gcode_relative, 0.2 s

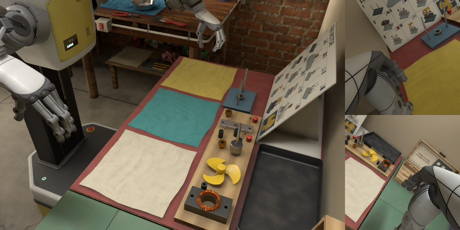R 429 -501 269, 0 0 -100, 100 0 0, 104, tips 9 -10 133, 25 112 135, 7 113 135, -11 113 131. L 545 299 94, 0 -7 -100, -100 0 0, 43, tips 14 -21 134, 25 -80 135, 6 -81 135, -11 -81 131. Base. Camera 855 -846 677, -29 72 -63, 92 38 1

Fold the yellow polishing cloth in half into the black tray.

T2 G91 G1 X-1.6 Y3.8 Z-1.1 A0.0 B0.0 C0.0 S31.4
T2 M100 (thumb) -0.4 7.6 0.8
T2 M100 (index) 0.8 -4.2 0.8
T2 M100 (middle) 1.0 -1.3 0.8
